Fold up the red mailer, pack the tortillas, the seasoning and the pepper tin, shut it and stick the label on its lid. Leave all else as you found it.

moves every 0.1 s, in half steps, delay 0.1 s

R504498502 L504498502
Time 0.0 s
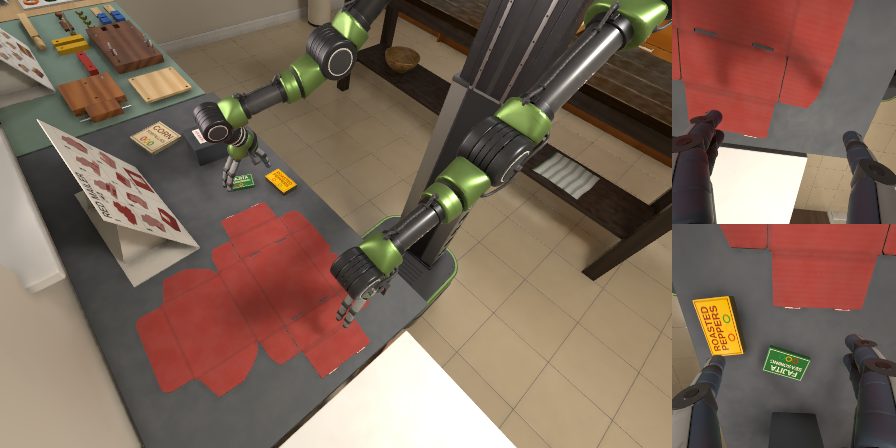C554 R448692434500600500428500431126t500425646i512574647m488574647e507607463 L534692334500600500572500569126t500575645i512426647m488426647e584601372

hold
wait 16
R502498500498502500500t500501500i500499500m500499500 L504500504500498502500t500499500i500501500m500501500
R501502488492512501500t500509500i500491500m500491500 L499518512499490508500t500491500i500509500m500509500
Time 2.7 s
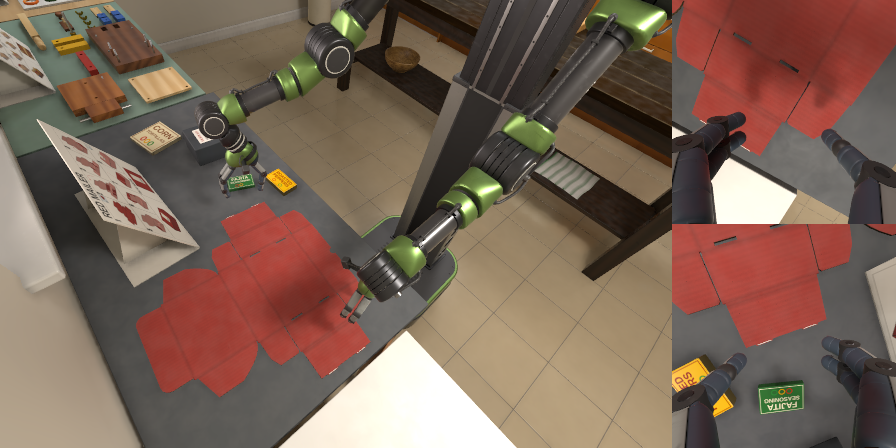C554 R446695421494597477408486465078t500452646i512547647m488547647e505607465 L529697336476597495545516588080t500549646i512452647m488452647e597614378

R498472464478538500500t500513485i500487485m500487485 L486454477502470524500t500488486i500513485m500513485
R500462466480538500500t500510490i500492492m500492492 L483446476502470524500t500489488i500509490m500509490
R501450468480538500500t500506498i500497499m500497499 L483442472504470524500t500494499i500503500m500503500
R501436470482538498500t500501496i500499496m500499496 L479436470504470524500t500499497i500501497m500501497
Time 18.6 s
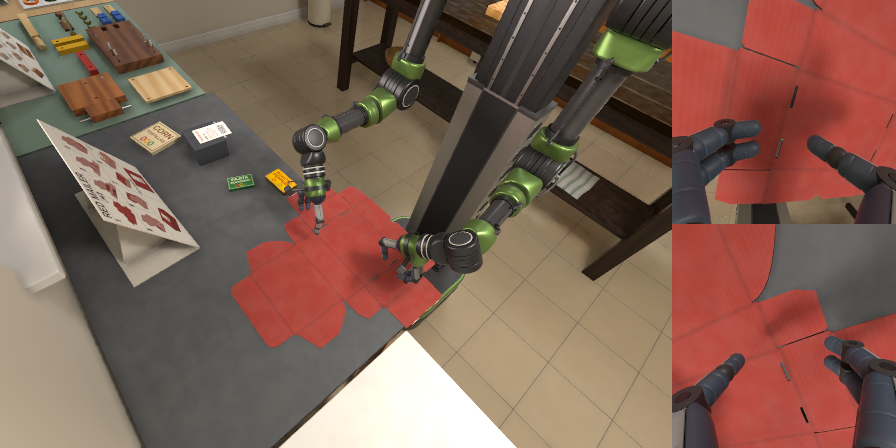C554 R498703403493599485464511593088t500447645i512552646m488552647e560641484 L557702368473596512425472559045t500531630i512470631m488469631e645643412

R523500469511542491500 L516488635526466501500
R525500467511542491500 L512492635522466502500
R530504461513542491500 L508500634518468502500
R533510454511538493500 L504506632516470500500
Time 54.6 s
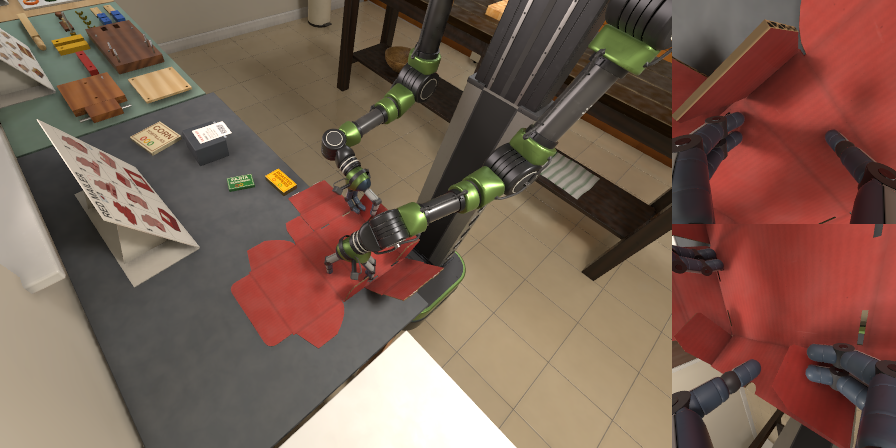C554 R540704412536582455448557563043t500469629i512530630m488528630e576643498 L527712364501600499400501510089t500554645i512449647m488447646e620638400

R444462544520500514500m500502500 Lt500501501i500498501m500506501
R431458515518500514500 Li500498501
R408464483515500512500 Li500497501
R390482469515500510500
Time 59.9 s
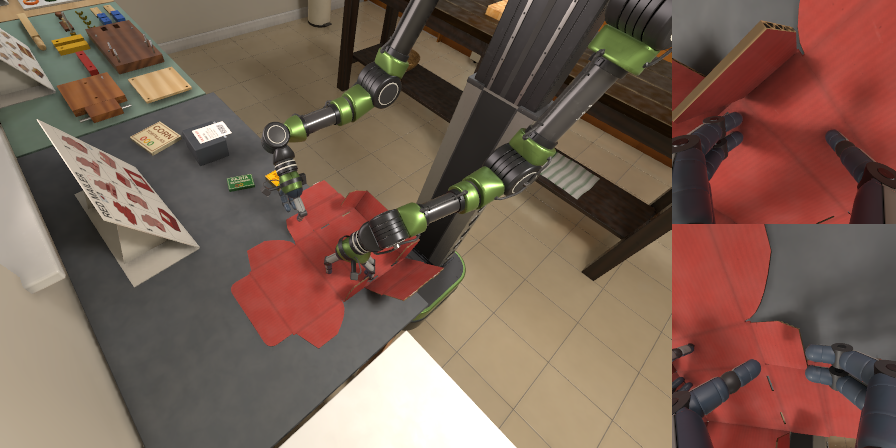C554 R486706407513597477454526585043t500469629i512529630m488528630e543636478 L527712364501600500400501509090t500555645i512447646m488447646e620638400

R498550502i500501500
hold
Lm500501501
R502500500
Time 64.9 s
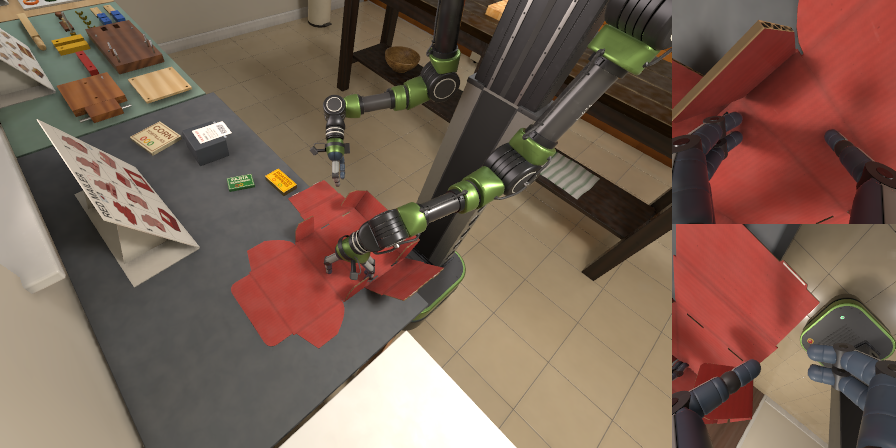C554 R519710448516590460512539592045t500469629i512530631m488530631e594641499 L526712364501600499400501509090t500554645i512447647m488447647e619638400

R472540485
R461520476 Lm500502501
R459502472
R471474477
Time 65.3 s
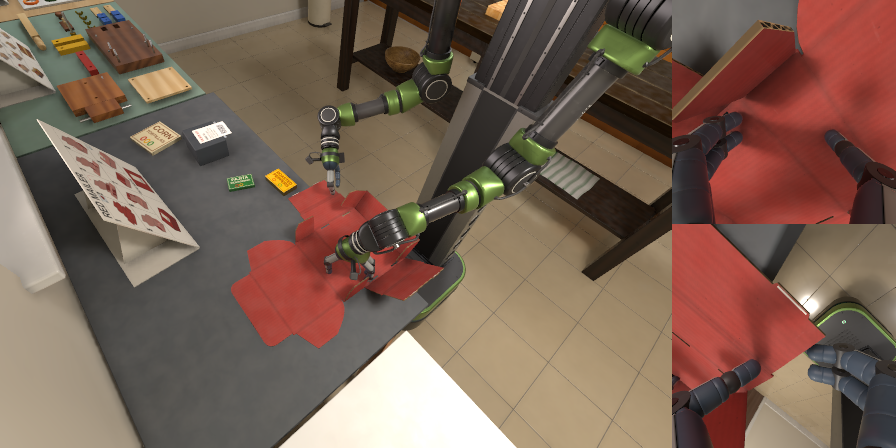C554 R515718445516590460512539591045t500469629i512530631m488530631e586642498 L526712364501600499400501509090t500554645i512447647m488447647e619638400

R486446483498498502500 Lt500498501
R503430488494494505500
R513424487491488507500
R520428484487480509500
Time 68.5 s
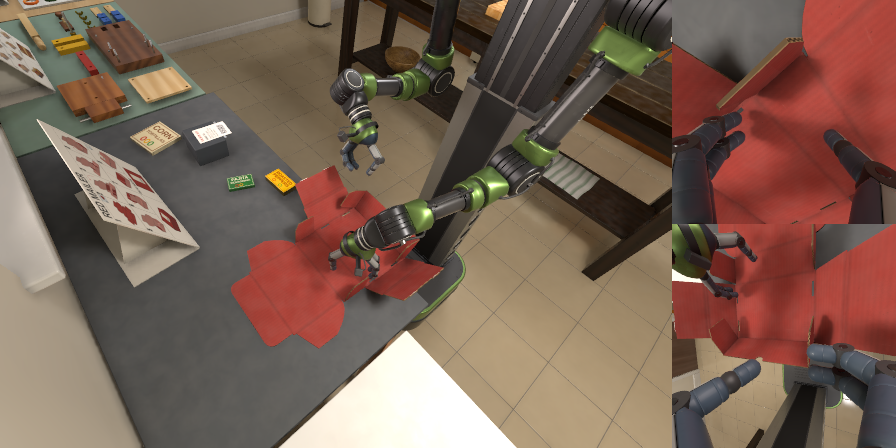C554 R533673424505590457435536567044t500469629i512530630m488530630e590641507 L529707364500600499401500511089t500553646i512447647m488449647e623640401

Lm500499500
hold
R495500494t500504500i500496500m500496500 L502500504t500496500i500504500m500504500
R471500469500500502500t500512500i500488500m500488500 L511500525t500495500i500505500m500505500
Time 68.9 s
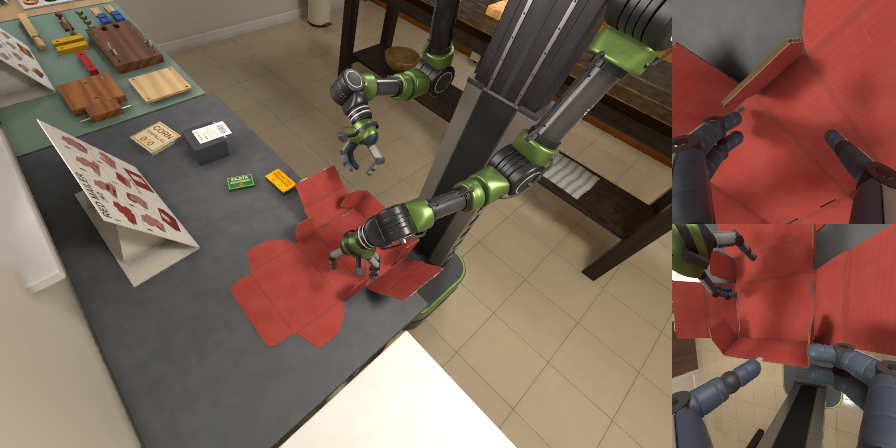C554 R533673424505590457435536567045t500469629i512530630m488530630e590641507 L529706364500600500401500511090t500554646i512447647m488447647e623640401

R439502438500500504500i500488500 L519504550t500495500i500505500m500505500
R417504416498500504500t500512500i500488500m500488500 L525506568t500495500i500505500m500505500
R408506411498500504500t500502499i500499499m500499499 L524506572t500495500i500505500m500504500
R406508413498500504500t500507497i500495498m500495498 L524506572i500503500
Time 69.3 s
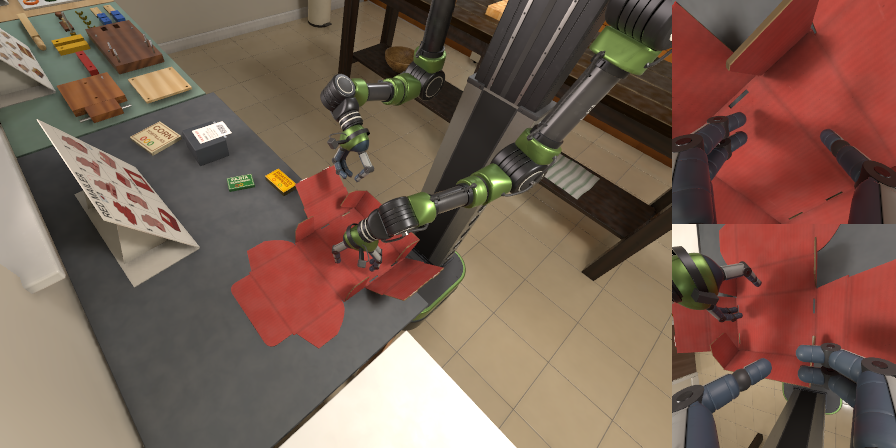C554 R524674415504590457435535567021t500481629i512519631m488519630e580643500 L532707371500600499401500511079t500548646i512452647m488453647e627641404

R407512415498500504500t500502500i500498500m500498500 L525506568t500489499i500509500m500509500
R409520417498500504500t500506498i500495499m500495499 L519504548t500497500i500503500m500503500
R411532419t500501502i500499501m500499501 Lt500502500i500499500m500499500
R412544423498502504500t500502499i500498499m500498499 Li500497500m500497500
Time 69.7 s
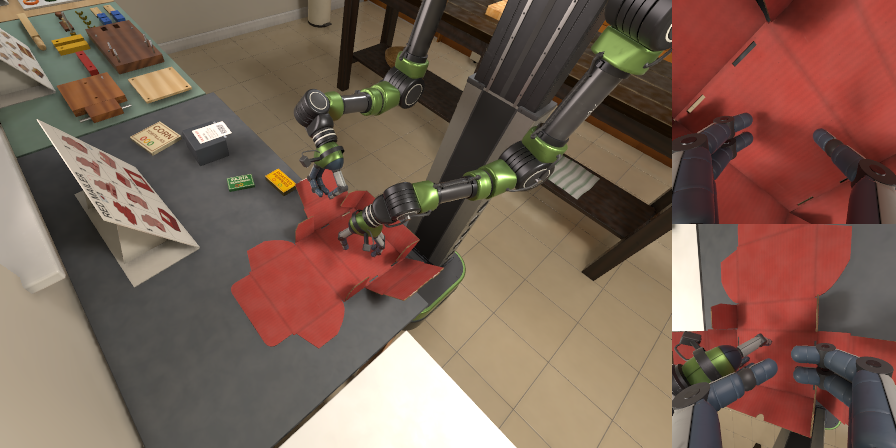C554 R507676399503590456434535567013t500486628i512515630m488515630e562642487 L535708383500600499401500511064t500540645i512459647m488459647e634642408

R416556428t500507496i500494498m500494498 L502502502
R429560441496500504500t500501500i500499500m500500501 L505508508
R445558455t500503500i500498500m500498500 L508516517
R458560468t500495504i500502502m500501502 L508522519
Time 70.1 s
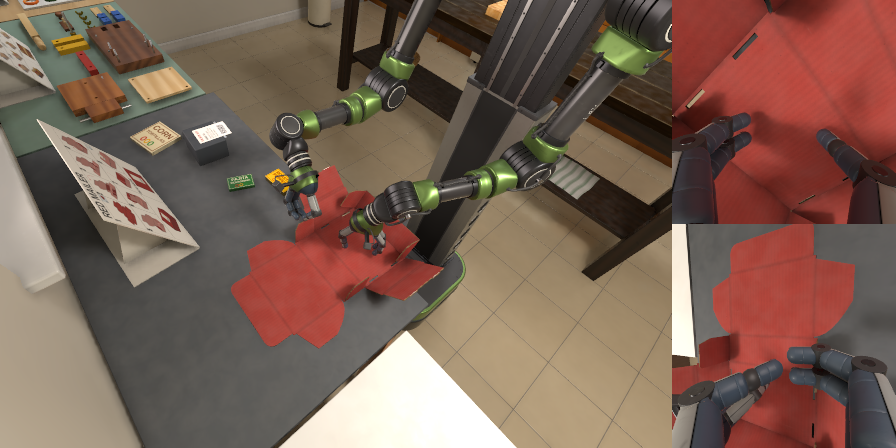C554 R491686385502590456434534566004t500490626i512511629m488512629e547637475 L535709384500600499401500511071t500545645i512456647m488457647e635642409

R469564477498502504500 L508526515
R483570488m500501501 L505524508
R493576495 L504522504
R502578502 L504526504
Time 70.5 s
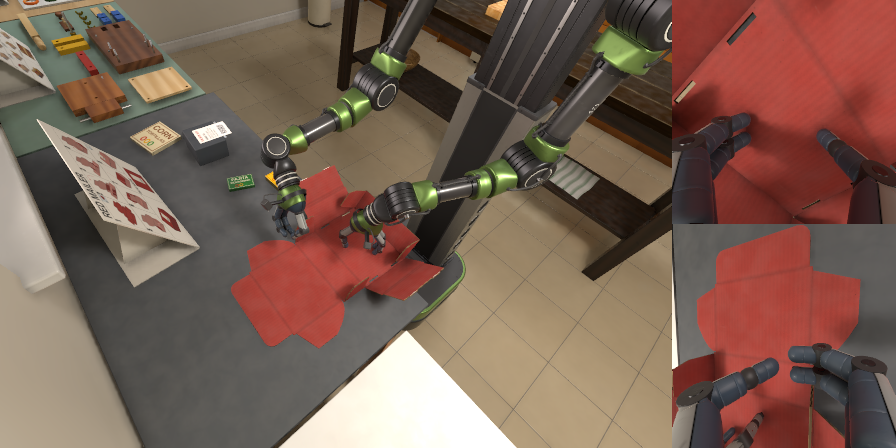C554 R485697380500589454433534566009t500486630i512513630m488513630e539632469 L536712387500600499401500511072t500545645i512456646m488456646e635642409

R507574505 L506532503
R507550505 Li500502501
R502524504 L508532503502500500500
Lt500502501
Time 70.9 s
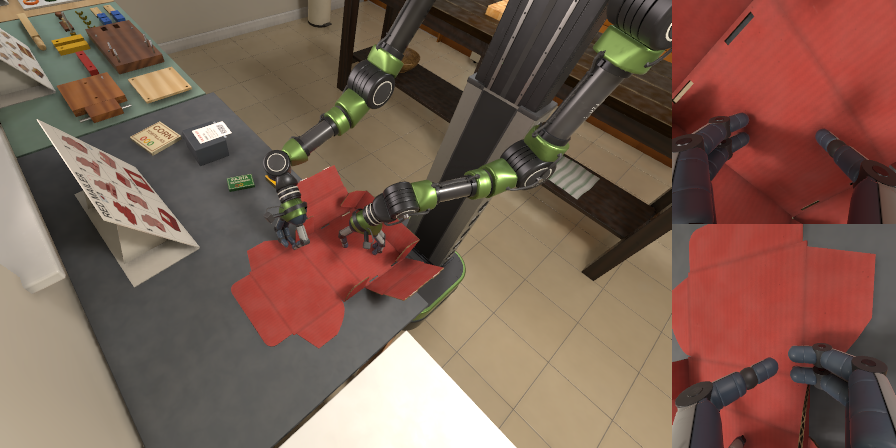C554 R486710381500589454433534566010t500486630i512513630m488513631e535629466 L536712387500600499401500511072t500544645i512454646m488455646e635642409

Lt500503501i500503501m500502502
L508532503i500504501m500503502
hold
Lt500504501i500505502
R498500498 Lm500504502
hold
Lt500504501i500505501
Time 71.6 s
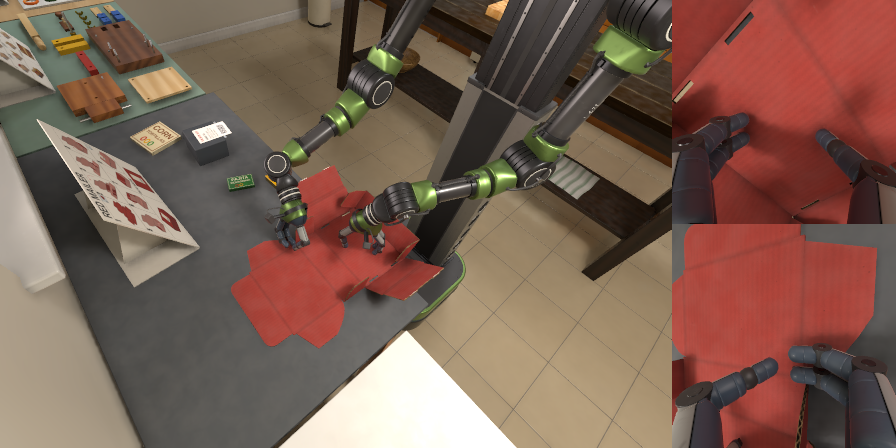C554 R486711381500589454433534566010t500486630i512513630m488513631e535629466 L536712387500600499401500511072t500544645i512454646m488455646e634642409

Li500506501
Lt500505501m500504502
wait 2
R506490503500498500500 Li500506501
R513476507498498500500 Lt500505501i500506501
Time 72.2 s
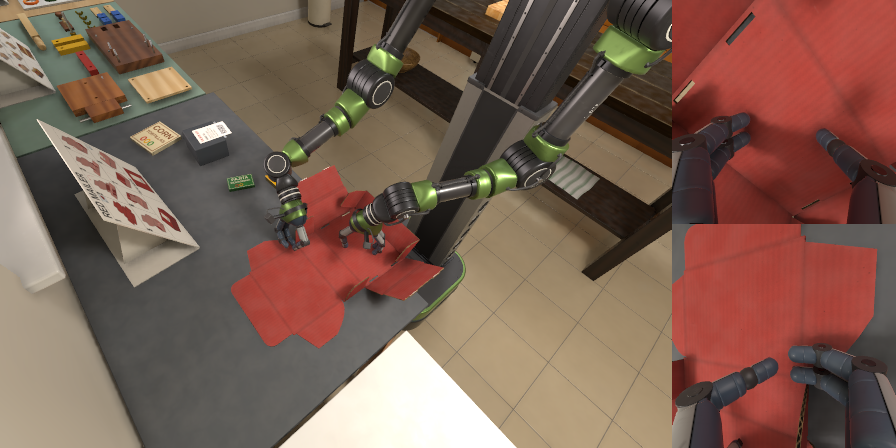C554 R486711381499589454433534566010t500486630i512513630m488513631e534629466 L536712387500600500401500511072t500544646i512455647m488456647e634642409

R517466508496498502500
R517462510496498504500 Lm500504501
R520462514495498507500 Lt500506500i500507500
R524462518495500507500 Lm500504501
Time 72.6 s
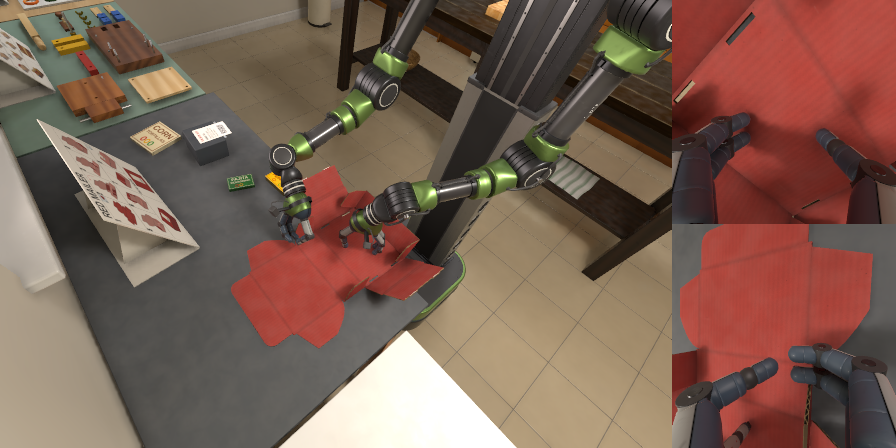C554 R489704383498588453431533565010t500486630i512513630m488513631e540633470 L536712387500600500401500511072t500544646i512455647m488456647e634642409

R529464523493500507500 Lt500506500
R533466527495500507500 Lm500504501
R535472530495500507500m500498499
R540478532495500507500
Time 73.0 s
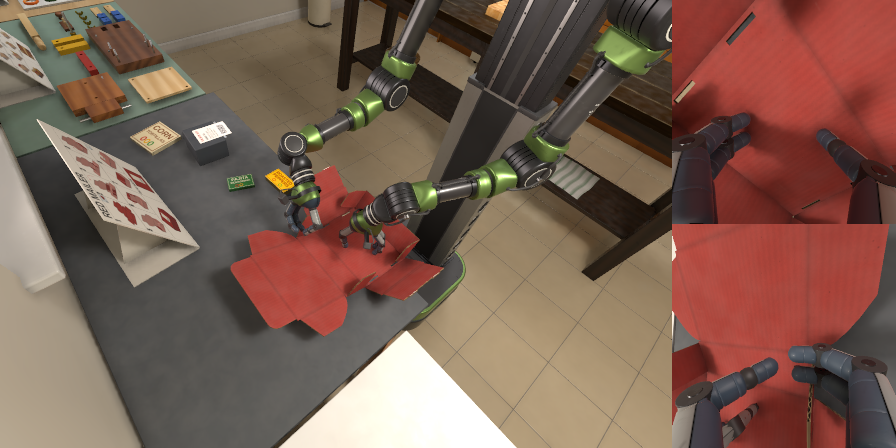C554 R493697386494586449430532563011t500486630i512513630m488514631e549638477 L536712387500600500401500511072t500545646i512456646m488456646e635642409

R542484534493502507500
R542490536492502505500m500498499 Li500507500
R542498536494500505500
R544504536495500507500m500499499 Li500507501
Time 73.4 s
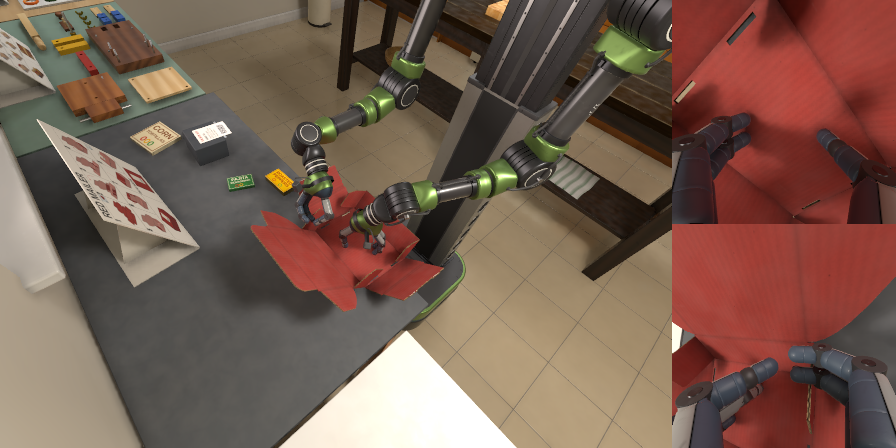C554 R500694392490583445428532562010t500486630i512513630m488513630e559641485 L536712387500600500401500511072t500545645i512456646m488456646e635642409

R544510536495500507500
R542514536493502507500
R540520534494502505500m500501501
R535524530494500505500m500502502 L504532504
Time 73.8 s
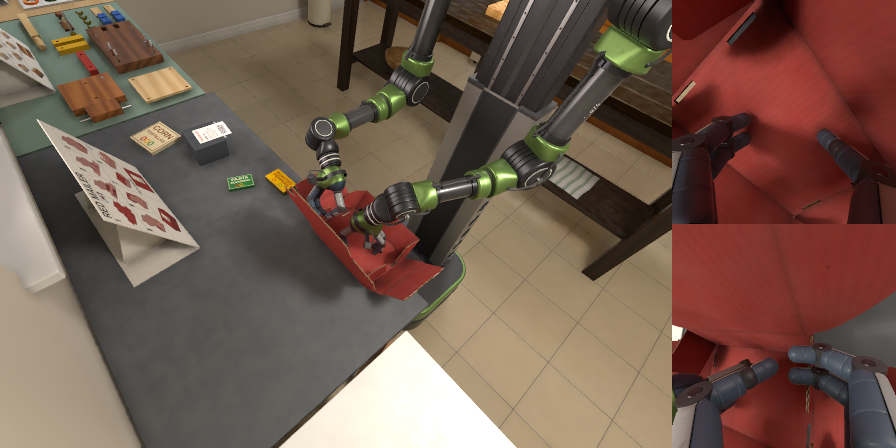C554 R508694399486581442427531561009t500486630i512513630m488511629e569643492 L536712387500600499401500511072t500545645i512456646m488456646e635642409

R524522520 L504522504m500503502
Rm500503502 L504512504
Rm500503502 L502510504
Rm500504502 Lm500501501
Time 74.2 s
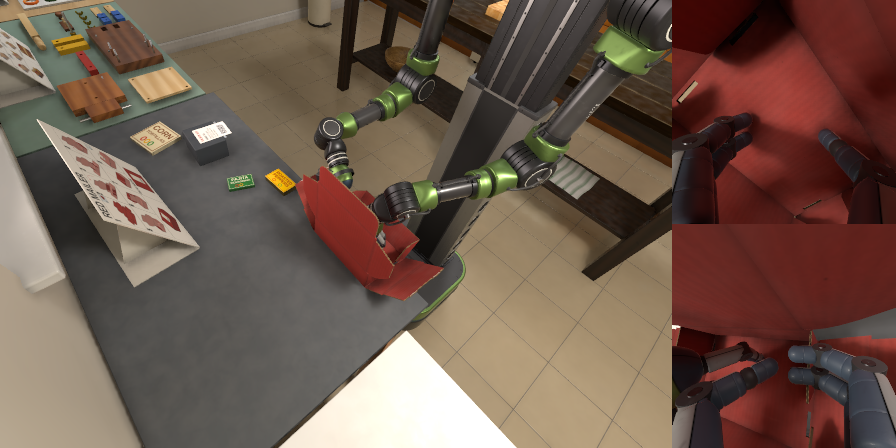C554 R512696402485579441426530560009t500486630i512513630m488511629e574643497 L537712387501600499401501511072t500548646i512458647m488458647e635642409

Rm500505503 L502510504t500498500i500501500m500501500
R500506502 Lt500491499i500503499m500505499
Rm500506504 Lt500485499i500507499m500509499
Lt500485499i500508499m500511499
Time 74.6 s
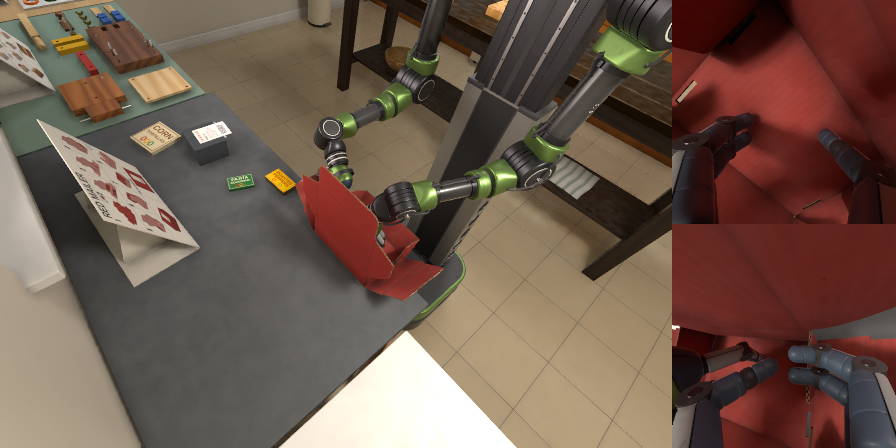C554 R512696402485579441426530560009t500486630i512513630m488511629e575643497 L536712387501600500401501511069t500545645i512460647m488458647e635642409

Rm500506504 Lt500491499i500505499m500507499
Lt500499500i500499500m500501500
Rm500506504 Lt500504500i500498499m500499499
L508492499t500496500i500504497m500505497
L518464498500502502500t500486497i500511495m500512495
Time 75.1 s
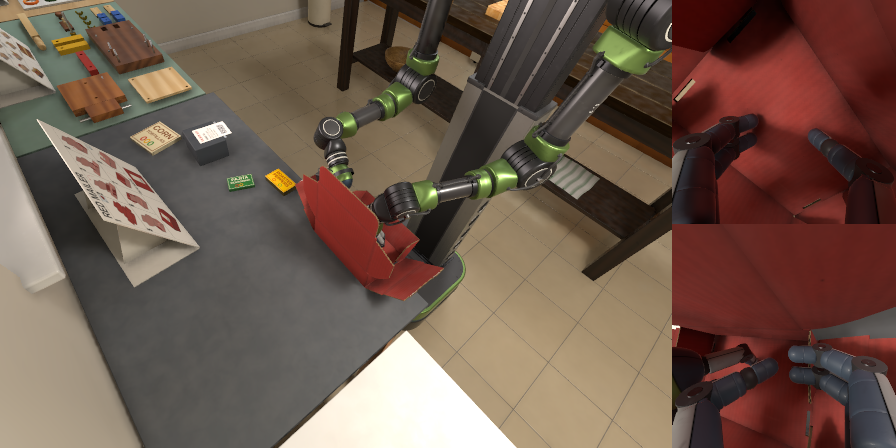C554 R512696402485579441426530560010t500486630i512513630m488512630e575643497 L536712387500600500401500511054t500535644i512464645m488463646e635642409

Rm500506504 L528440495499510508500t500480495i500515495m500515495
L533432492497520514500t500484495i500511496m500511496
Rm500507504 L537436492498530518500t500517497i500490495m500490495
L535442490498538522500t500513489i500495491m500495491
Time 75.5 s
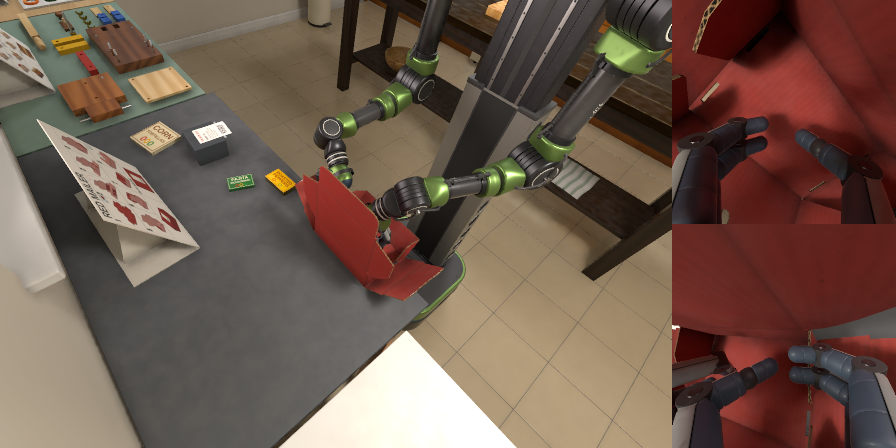C554 R512696402485580441426530560010t500486630i512513630m488512630e575643497 L540704386496600499401496517024t500518640i512477640m488477640e642643411

L533446491500542522500t500509490i500497492m500497492
L529448491504542520500t500497492i500504495m500505495
Rm500507504 L525454493508542517500t500493497i500508498m500508498
L517468494507532513500t500489499i500513499m500513499
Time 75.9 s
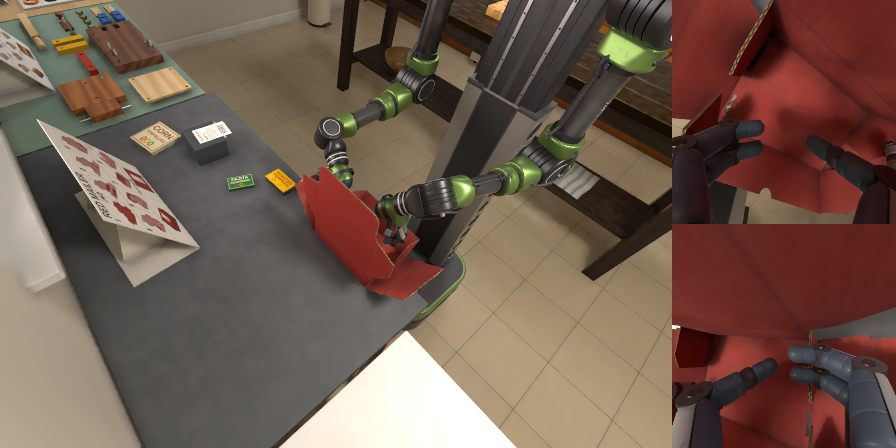C554 R512696402485580441426530560010t500486630i512513630m488512631e575643497 L546694385483598502410483540039t500530631i512473631m488473631e649643414

Lt500487499i500512499m500512499
Lt500492500i500505500m500505500
Lt500495500i500503500m500503500
Lt500496498i500504499m500504499
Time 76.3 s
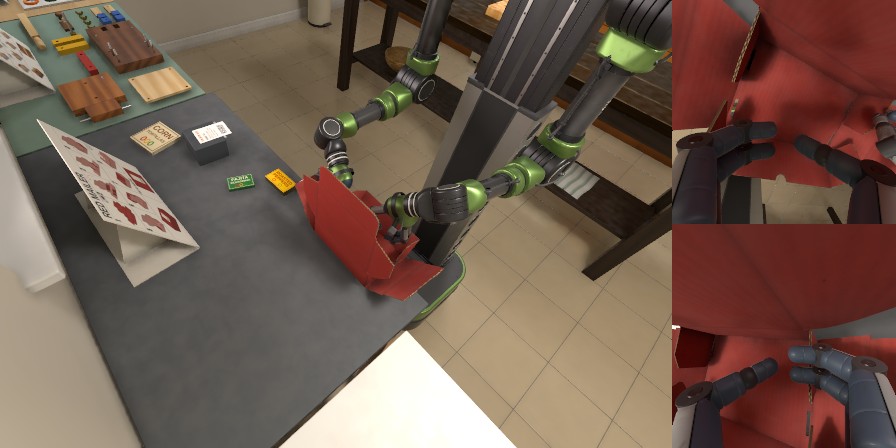C554 R512696402485580441426530560010t500486630i512513630m488512631e575643497 L548689384477597508418477552015t500517630i512485630m488485630e649643415

R500500500500500500500 L500500500500500500500t500490494i500509496m500509496
Lt500485490i500512494m500512494
Li500510495m500510495
L502498502t500492496
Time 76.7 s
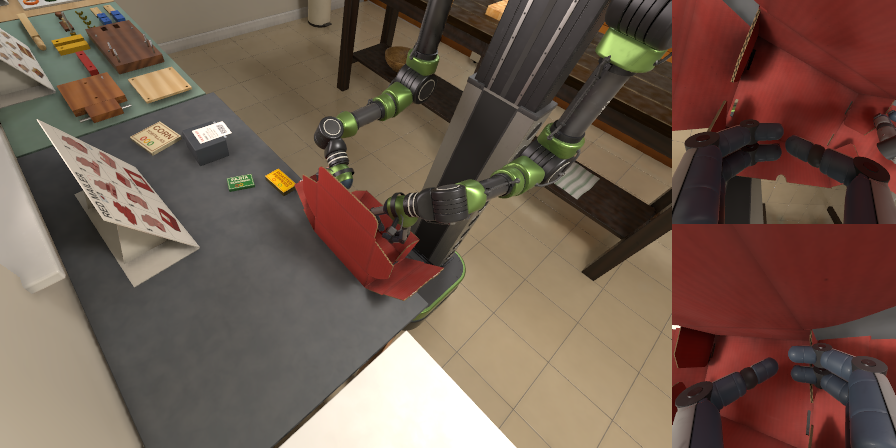C554 R512696402485580442426530560011t500486630i512513630m488514632e575643497 L548689384477597508418477552000t500507624i512493627m488493627e649643415

Rm500505502 Lt500497499i500503499m500503499
R502508504 L500502504498496498500t500511508i500491505m500491505
R502514504498500500500m500504501 L497508506498490496500
R502516504m500503501 L500502504500496498500
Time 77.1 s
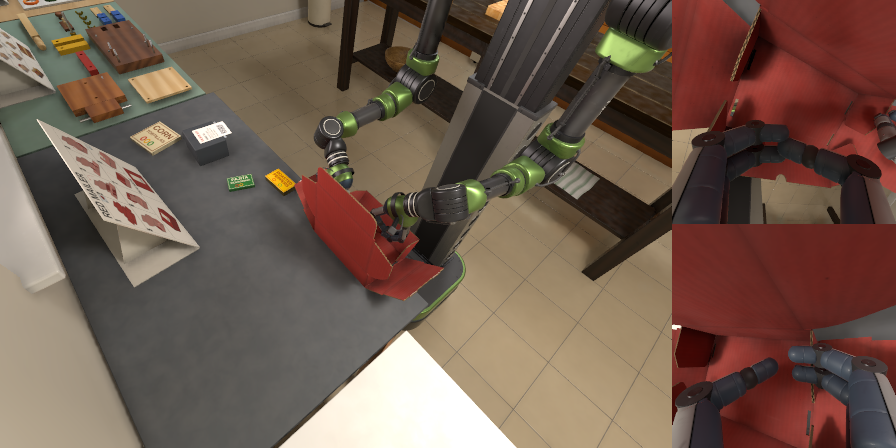C554 R512696402485580442426530560011t500486630i512513630m488515632e575643497 L548689384478597508417477551000t500504624i512495627m488495627e649643415

R502514504498500498500 L510488499503514506500
L523482492507530511500
L537486486507540513500
L550498483507544513500
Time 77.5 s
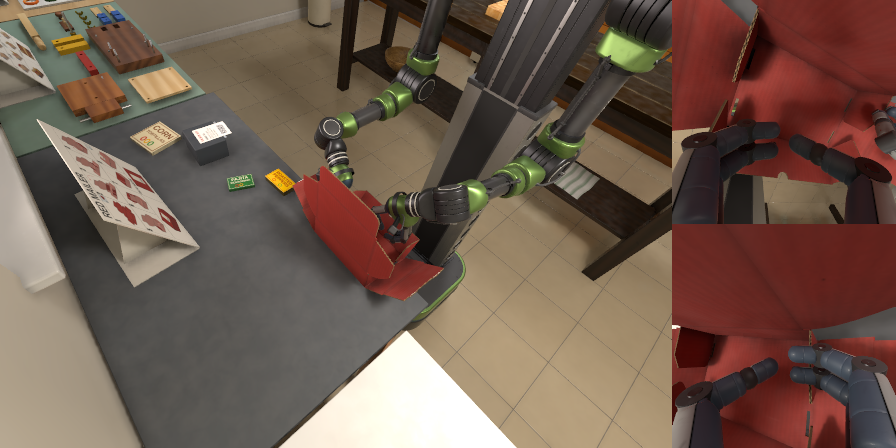C554 R512696402484579441426530560010t500486630i512513630m488513630e575643497 L549688384476597510421475555009t500514629i512488631m488488631e649643415

L560506480507546511500
L552516482505536510500
L531528489504522504500
Rm500506504 L507536493
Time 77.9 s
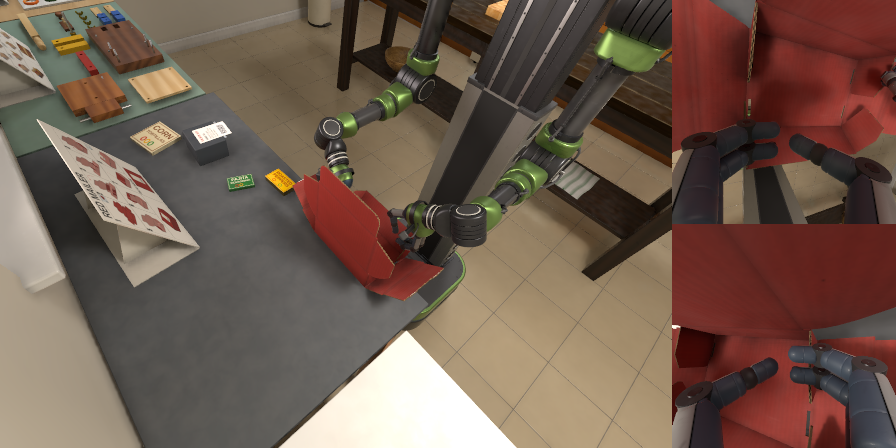C554 R512696402485579441426530560010t500486630i512513630m488512630e575643497 L559689381473594521440466573009t500514629i512487631m488487631e648643415

L491536491
L482532486
Rm500506504 L476530482
L472528481m500495504
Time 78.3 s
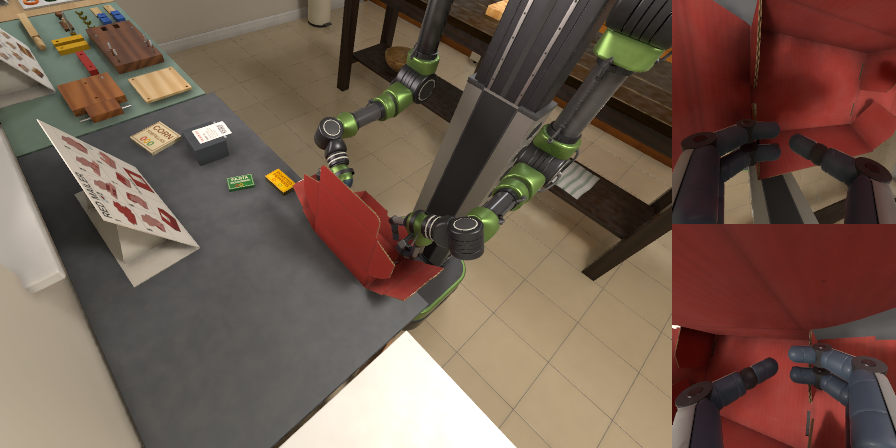C554 R512696402485579441426530560010t500486630i512513630m488512630e575643497 L558694378473594523443466575007t500514629i512487631m488491628e645643412

Rm500506505 L472528481m500492505
L470522479m500494504
Rm500507505 L474524483m500495503
L481522488
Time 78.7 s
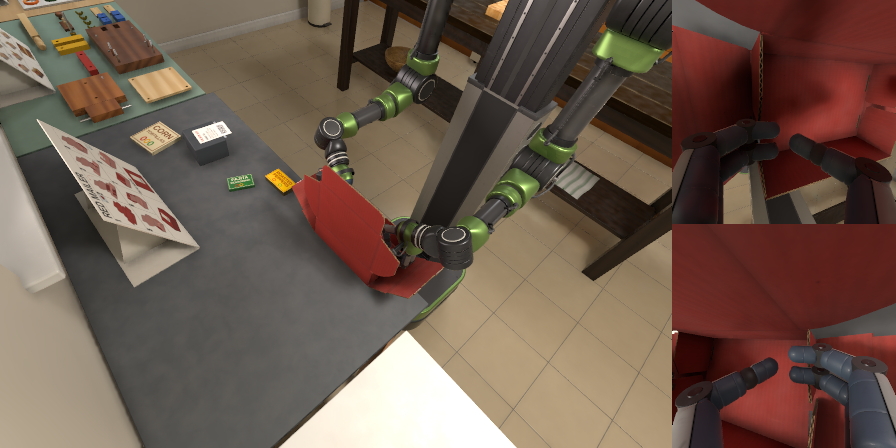C554 R512696402485579441426530560010t500486630i512513630m488512630e575643497 L553699375474594523443466575009t500514629i512487631m488488630e640643407

L489516493m500496502
R500510500 Li500497502
Li500495503
Rm500507503 Li500494504m500494503
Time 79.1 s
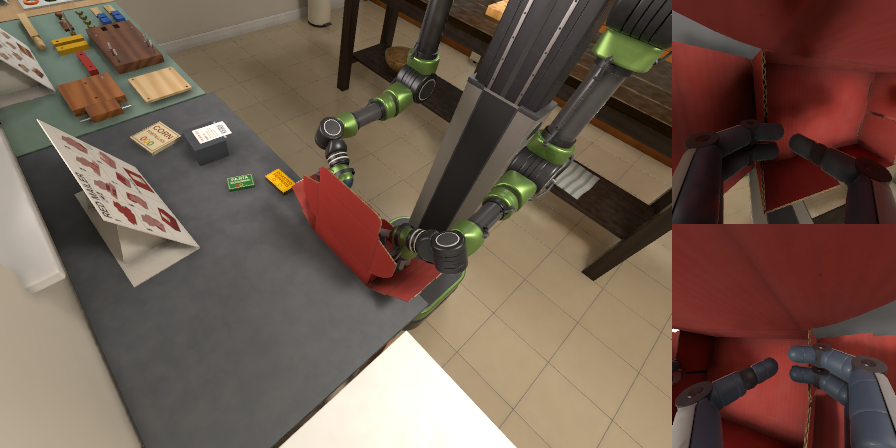C554 R512696402485579441426530560010t500486630i512513630m488512631e575643497 L551701373474594522443466575007t500514629i512491628m488488630e638642405

Rm500508503 Li500493504
R500494500t500492500i500508500m500517502 Li500492505
R500468500t500484500i500517500m500523501 Li500491506m500493504
R494446499502500496500t500484499i500516500m500529499 Li500490506
R485440495505502491500i500511500m500517498
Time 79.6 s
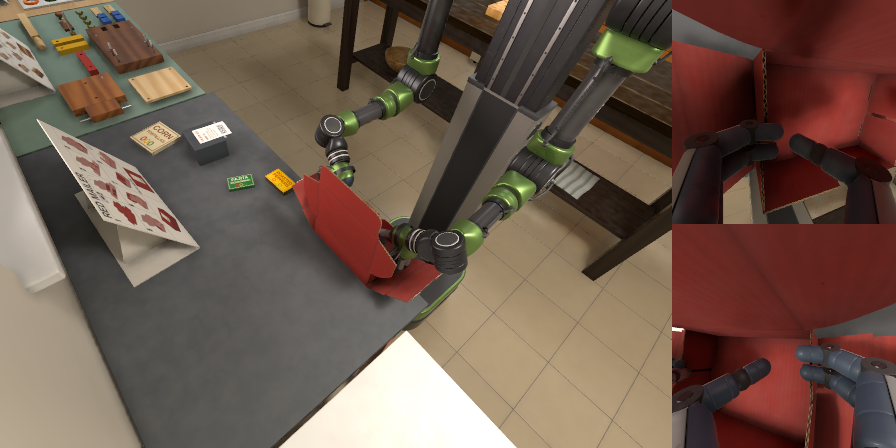C554 R513693402485579441426531560033t500475630i512523631m488528633e576643498 L550700373474594522443466575007t500514629i512491628m488488630e638642405

R477452494510502481500t500496500m500501499 Li500489507
R465470494515502470500m500493499 Li500489507
R470474517511504469500m500492500 Li500488507
R490466559498506476500 Li500488507m500494503
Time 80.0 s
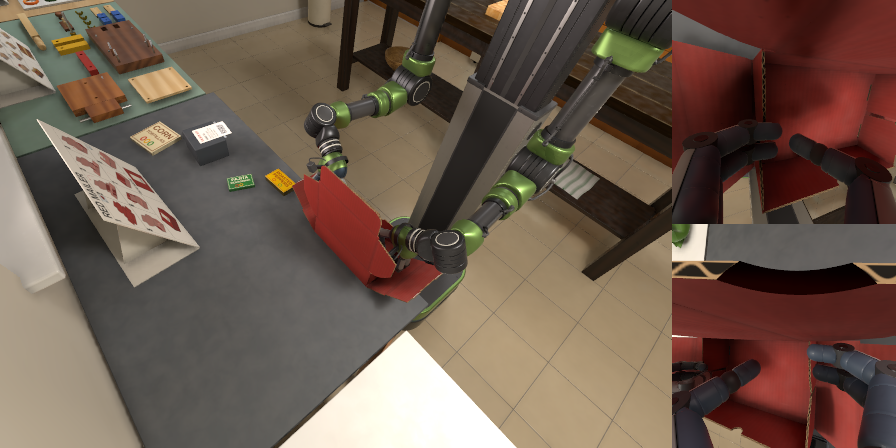C554 R508685402495584446431536563046t500469630i512530631m488534631e570643494 L550700373473594522443466575008t500514629i512490629m488487631e638642405

R500464597486508485500 Li500487507
R490472612481508492500
R461486609481508496500 Li500487507
R432504600484506498500 L502512502
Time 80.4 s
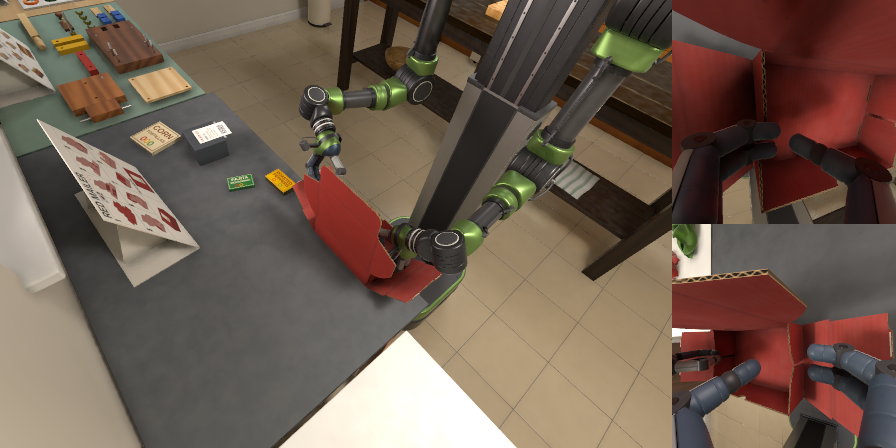C554 R506680418500580440438547563045t500469630i512530631m488531631e574643496 L550700373473594521443467575009t500514629i512488630m488486631e638642405

R411518590486506499500 L502512502502500500500i500488507
R402530583488506501500
R405546574488508501500
R414566563488510503500 Li500487507m500496502
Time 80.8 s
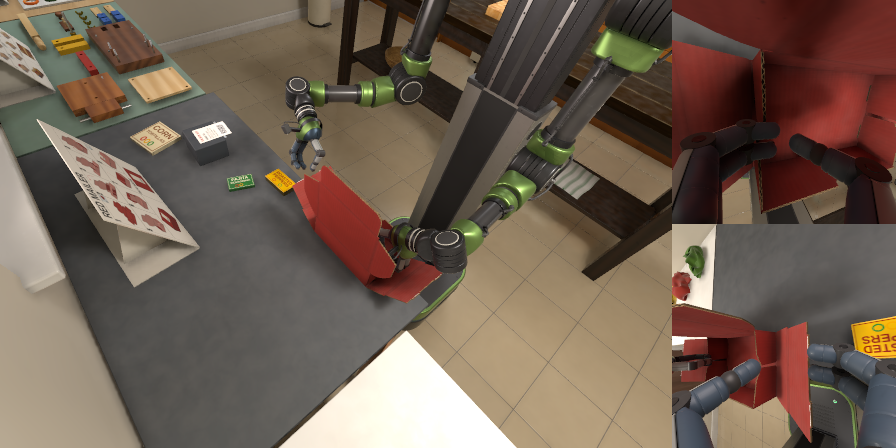C554 R490683434498574433441554560045t500469630i512530631m488530631e568643495 L550700373473594521443467575010t500514629i512488630m488486631e638642405

R443580550490510503500 Li500487508
R484586538494506503500
R521580528496502502500
R542572522 Lm500497501
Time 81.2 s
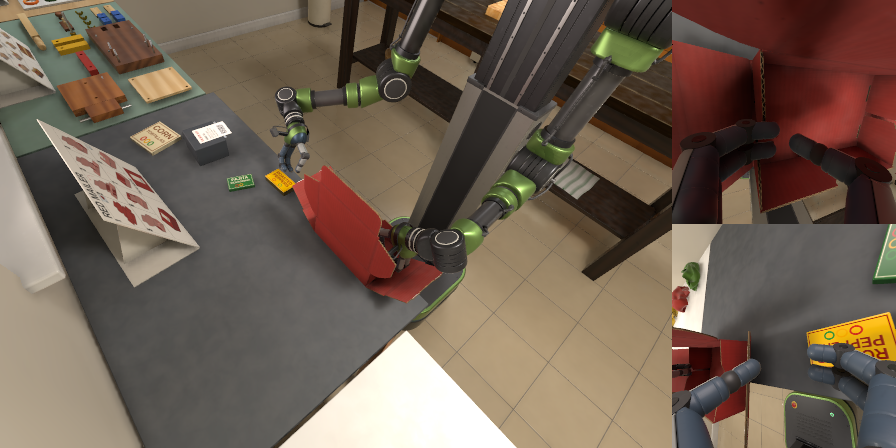C554 R482697443495569428443557559045t500469630i512530631m488531631e557641495 L550700373473594521443467575010t500514629i512487631m488485632e638642406

R547554507498500502500 Lm500498501
R543530485496496498500
R533502468494494497500
R526478461492492497500 Lm500499501
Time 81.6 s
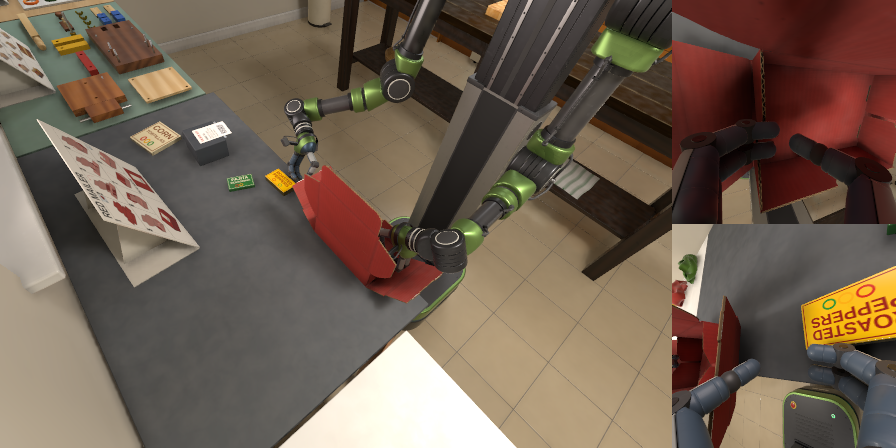C554 R489705444495567426442558557045t500469630i512530631m488530631e560642496 L550700373473594521443467575010t500514629i512487631m488486631e638642405

R526462457492492497500
R527456455492492497500 Lm500499500
R524462459494492497500
Lm500499500
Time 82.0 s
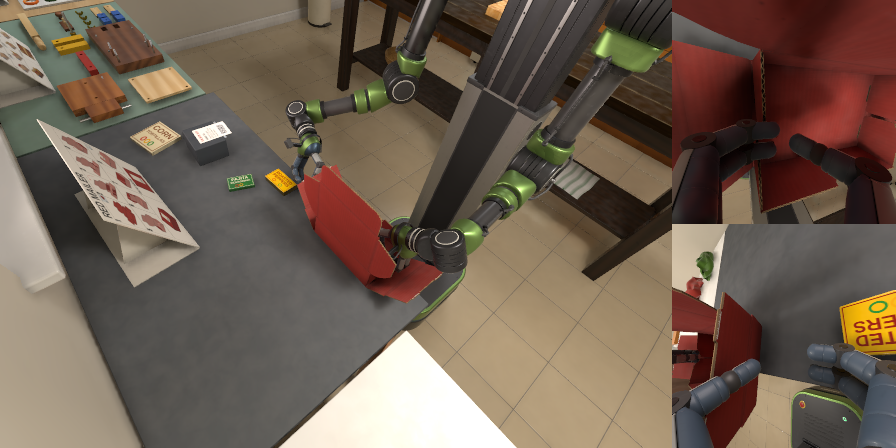C554 R494699436500564423441562551045t500469630i512530631m488530631e563642495 L550700373473594521443467575010t500514629i512487631m488486631e638642406

hold
R502498498498500500500 Lm500500501
hold
hold
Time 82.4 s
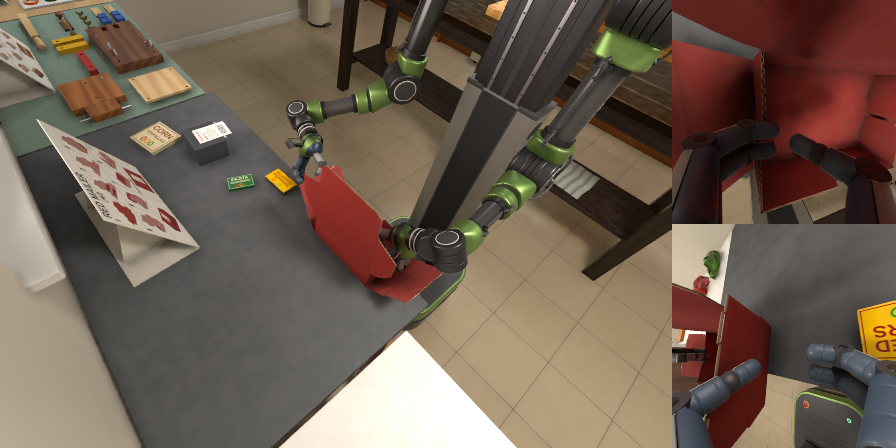C554 R495697434502563422440563549045t500469630i512530631m488530631e563642495 L550700373473594521443467575010t500514629i512488631m488486631e638642406

R513490474498494498500
R525482451498488496500 Lm500500499
R532482438495484494500
R534490438495484494500
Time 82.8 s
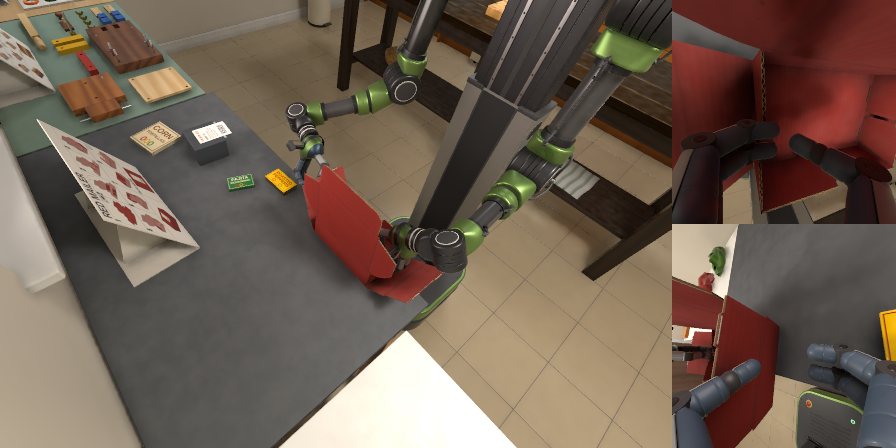C554 R498695429506562422439565546045t500469630i512530631m488530631e563642494 L550700373473594521443467575009t500514629i512488631m488487631e638642405

R532496440493482495500
R532500442493482495500 Li500486507m500500501
R532504442493480495500
R534508444496480496500t500499500
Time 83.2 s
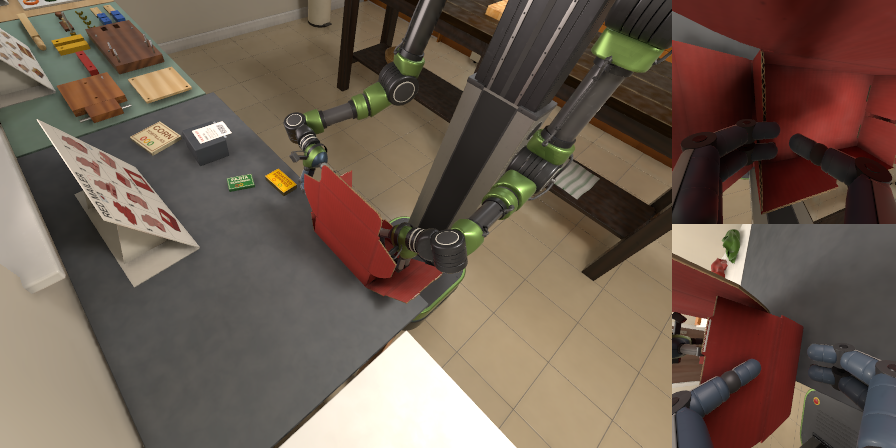C554 R504695418517558421437569537045t500469630i512530631m488530631e560642492 L550700373473594521443467575009t500514629i512488631m488487630e638642406

R535514446498482498500 Lm500499501
R535520452500486504500t500499500
R534522460507494513500
R533520466515502525500t500497501
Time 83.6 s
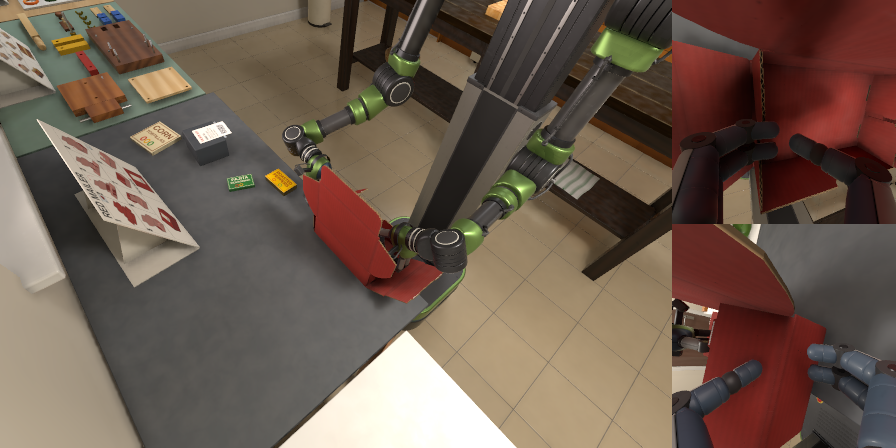C554 R510697410526557422434569529043t500470628i512530631m488530631e556641489 L550700373473594521443467575010t500514629i512487631m488487631e638642406

R526514475521512530500t500497502
R516510482524518534500t500497502
R509508489524522534500t500497502
R503510492524524534500
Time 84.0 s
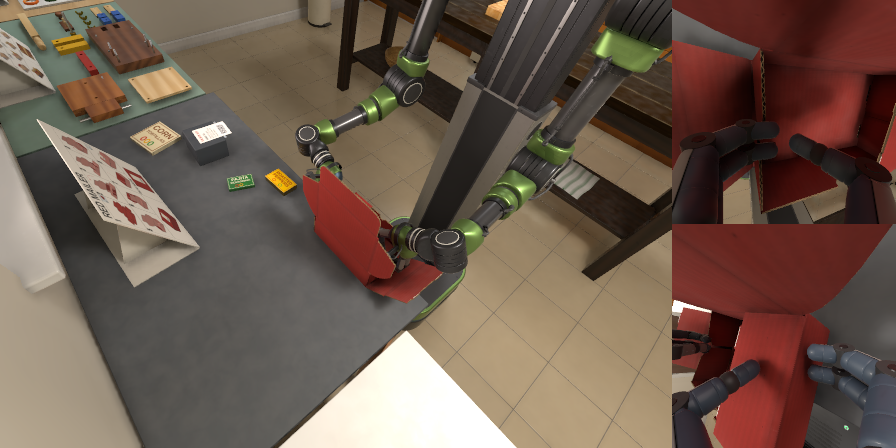C554 R513699405509569429425552541046t500468629i512530631m488530631e565642491 L550700373473594521443467575010t500514629i512487631m488487631e638642406

R497516492524526534500t500499501
R491524491522526536500
R488532497520526536500t500501501
R488538505518526536500t500502500
